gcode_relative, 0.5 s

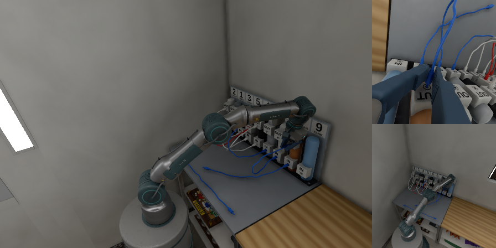R 699 -148 198, 1 30 -96, 2 95 30, 12. Base. Camera -55 -765 867, 33 82 -48, 89 -43 -13

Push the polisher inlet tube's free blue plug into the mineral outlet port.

G91 G1 X4.5 Y0.0 Z0.3 A0.0 B0.0 C0.0 S9.7
M100 (base) -0.3 0.0 0.0
